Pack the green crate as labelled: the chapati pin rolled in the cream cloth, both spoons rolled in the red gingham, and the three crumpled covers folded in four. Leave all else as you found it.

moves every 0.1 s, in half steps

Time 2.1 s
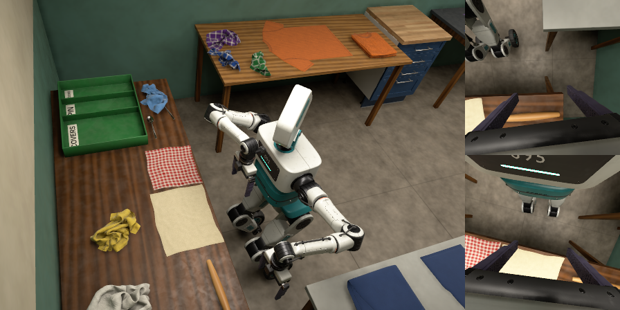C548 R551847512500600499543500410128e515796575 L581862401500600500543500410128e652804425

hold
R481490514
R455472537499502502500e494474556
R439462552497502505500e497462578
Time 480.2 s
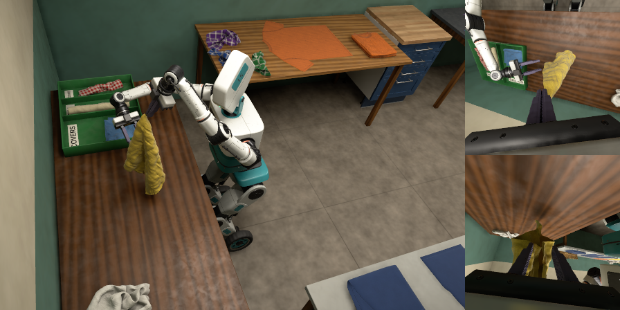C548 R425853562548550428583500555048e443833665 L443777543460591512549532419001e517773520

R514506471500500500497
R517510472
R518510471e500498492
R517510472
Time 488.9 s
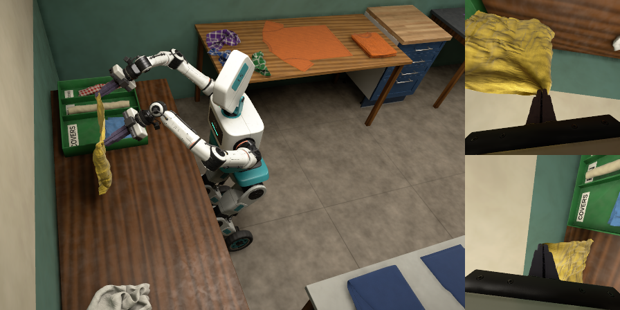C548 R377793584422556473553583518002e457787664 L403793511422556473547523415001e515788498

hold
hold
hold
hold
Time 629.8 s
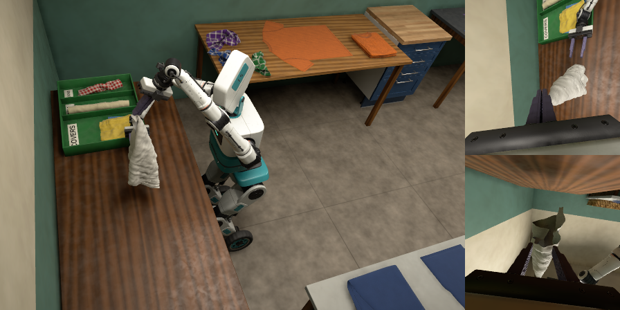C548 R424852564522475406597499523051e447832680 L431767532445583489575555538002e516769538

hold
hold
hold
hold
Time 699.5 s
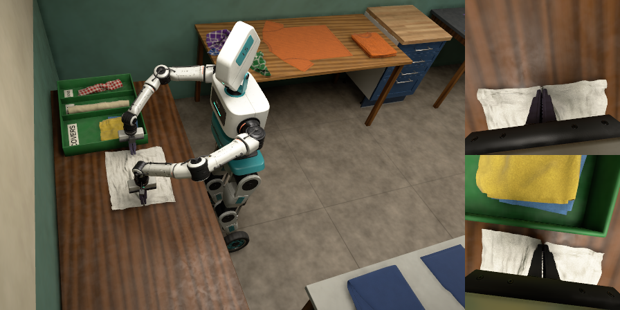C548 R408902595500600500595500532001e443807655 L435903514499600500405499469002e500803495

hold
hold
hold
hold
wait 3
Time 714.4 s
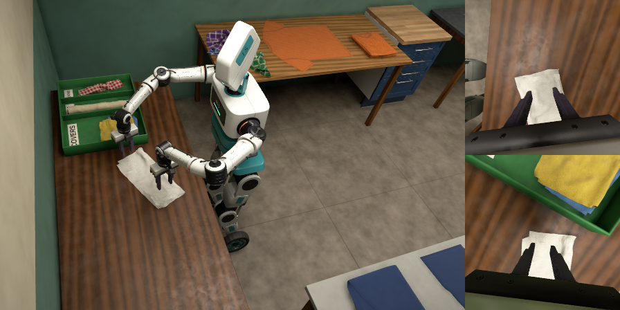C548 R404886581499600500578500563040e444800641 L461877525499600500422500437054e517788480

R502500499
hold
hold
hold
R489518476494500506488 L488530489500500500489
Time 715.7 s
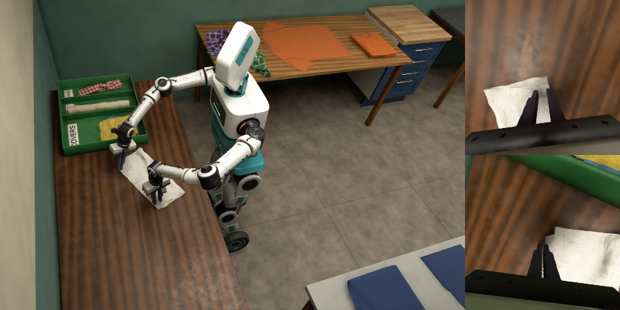C548 R395900563481597484575525561005e447811634 L452900515500600500422500437022e512800483

R500510500 L500510500
R500512500 L500512500
R500512500 L500510500
L500506500
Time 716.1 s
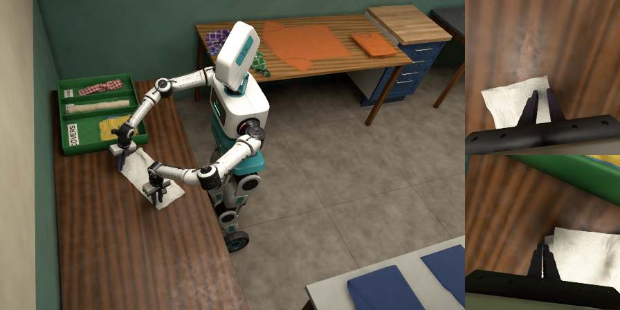C548 R395901563480597484575526561005e448812633 L452903515500600500422500437022e512802483

hold
hold
L503504495
L506504492
L509504489
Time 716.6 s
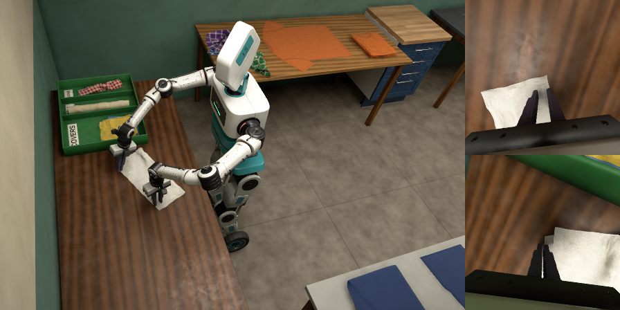C548 R395901563480597483575526561005e448812633 L453903515499600500422500437022e512802483

R501508502 L509504489
L509504489
L509504489
L509504489
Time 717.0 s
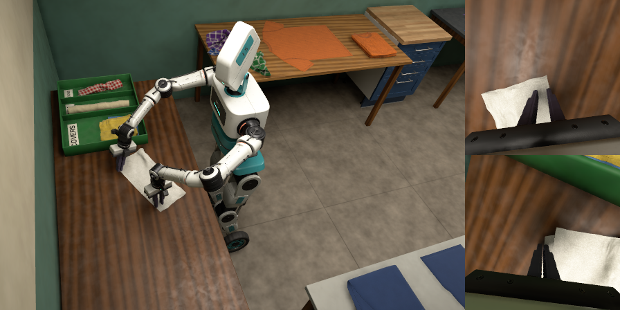C548 R395901563480597483575526561005e448812633 L454903513499600500422500437022e514802481

L507504489
L509504489e503492497
L509504489e503494497
Re501496496
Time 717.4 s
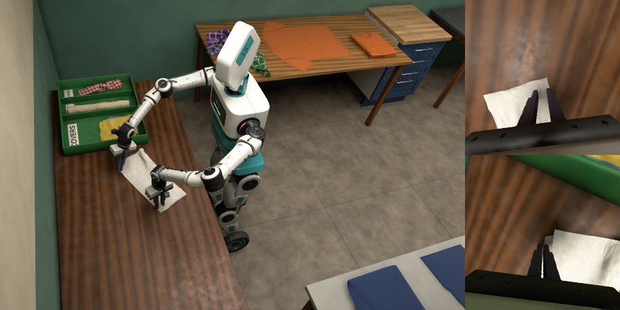C548 R395901563480597483575526561005e448812633 L456903511499600500422499437022e516800480

hold
hold
hold
L505504494
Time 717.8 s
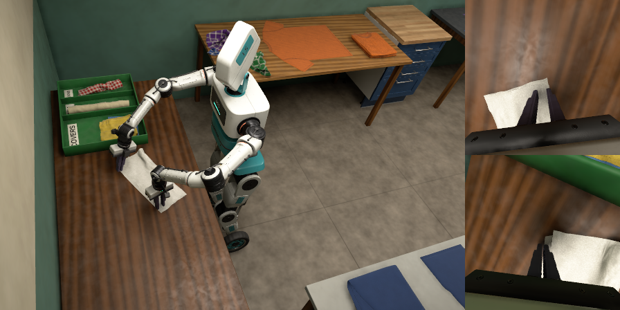C548 R395901563480597483575526561005e448811633 L456903510499600500422500437022e516800480

L508504491
L508504491
L508504491
L507504489
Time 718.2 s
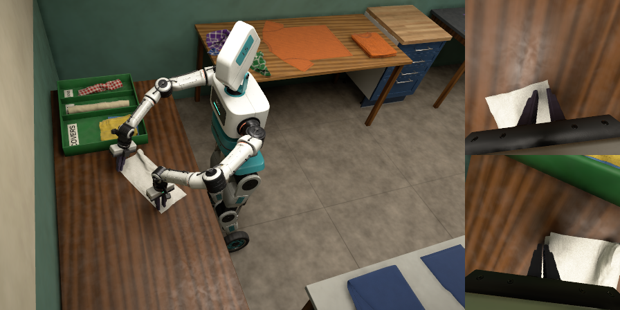C548 R395901563480597483575526561005e448811633 L458903509499600500422500437022e517800479

L509504489
L510504491
L508504491
hold
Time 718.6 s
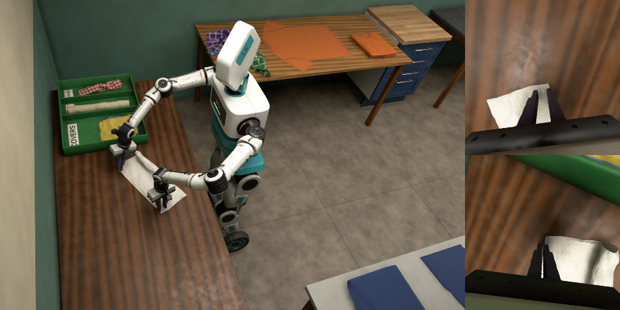C548 R395901563480597483575526561005e448811633 L459903507499600500422500437022e519800478

hold
hold
hold
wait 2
R501496502 L500490500
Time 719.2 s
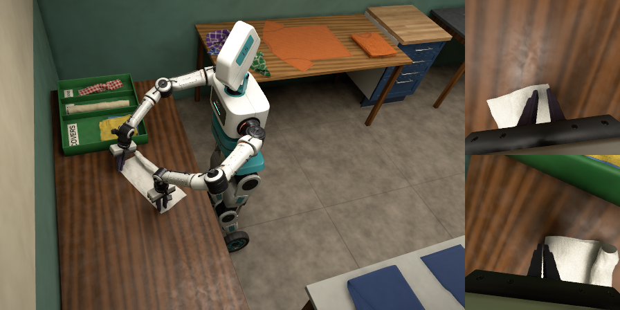C548 R395901563480597483575526561005e448811633 L459902507500600500422500437022e519800478

R503482503502500499512 L499476502500500500508
R517464514505500494500 L499460517
R535454527509500489524 L499450530500500500516
R543452533510500486500 L498448536
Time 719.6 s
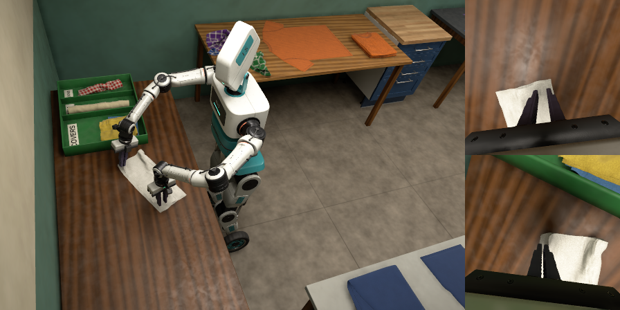C548 R400893567485598488576519562013e446806636 L459893512499600500422500437028e519796477

R545454532510500486537 L498450536500500500524
R545454532510500486500 L500450535
R545452532512500486512e496462516 L500450535499500498508e490470509
R543452533512500486500 L498450536e487470512
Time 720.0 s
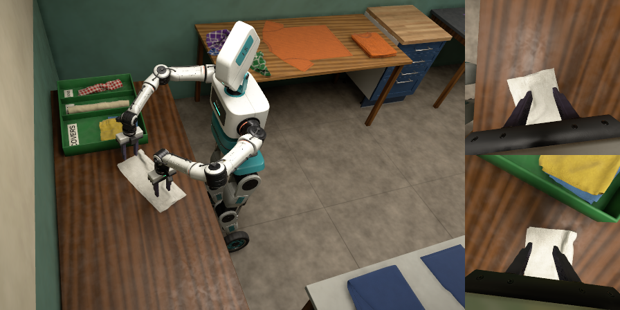C548 R410883574495600496577506563054e444798642 L459882519499600500422499437054e518791479

R540456529510500486500 L500454534e489474512
R524474518 L500472521
R508492506503500497500
R502500499501500498500
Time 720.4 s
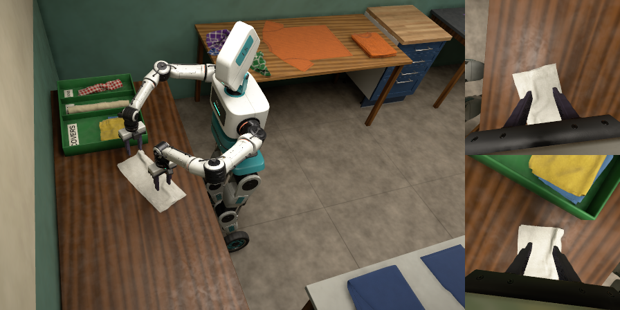C548 R415878578500600500577500563054e444794645 L459877523500600500422500437054e516787480

hold
R504502501500502500500 L498502499500502500500
R524504503499516498500 L480508498500516500500
R543506504498530499500 L463514497500530500500
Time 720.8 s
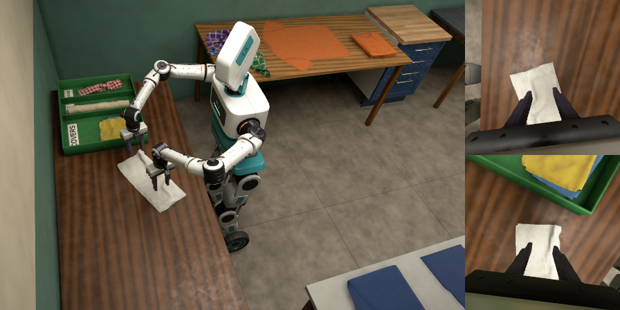C548 R418878578501600500583499556054e444794645 L456878523500600500417500444054e515788481

R549508502498536499500 L460514498500536500500
R550510499498536499500 L459510502501536502500
R551512495497536497500e500494513 L462512505501536502500
R550512491497538497500e500494508 L463512509500536500500
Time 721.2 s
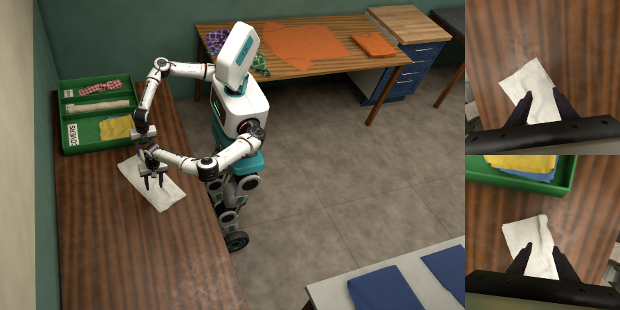C548 R430881577501600497595500531054e443792650 L447881523500600500405500469054e509791485

R544510487496538499500e501492502 L466510512500536500500
R541510483496536499500 L469510516499536502500
R540510481498536499500 L472512519499536502500
R538512480498536499500 L473512521500536500500
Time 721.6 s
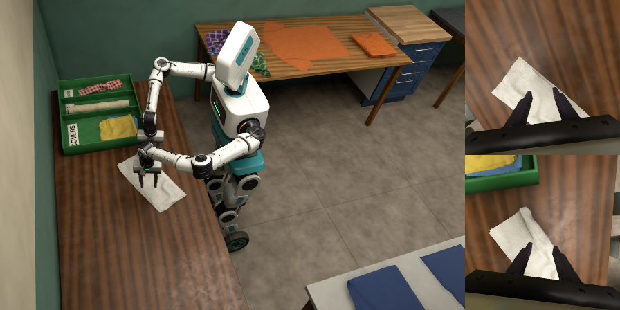C548 R439883573500600494600500503054e444791649 L440883527500600500400500497054e504794491

R532512482498536499500 L474512516500536500500
R526514488498534499500 L477512513501534502500e483508520
R522514489498534501500 L477512513501534502500e482504522
R523514487498534501500 L477512513500534500500
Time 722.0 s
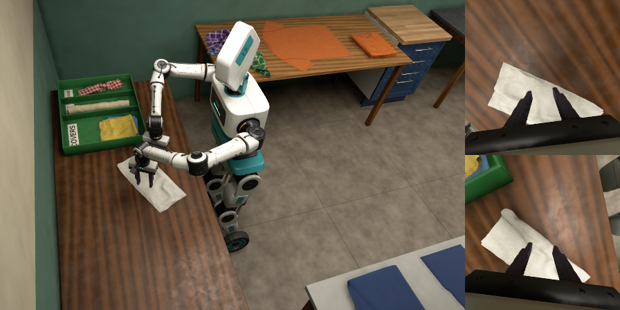C548 R445886570498600492597500476054e444792646 L435886531500600500403500524054e499796496

R520512483498534501500 L479514515500532500500
R518514484500534500500 L482514516501532502500
R518514484500532500500 L484514515501534502500
R516514483498532501500e504500480 L484514517500534500500
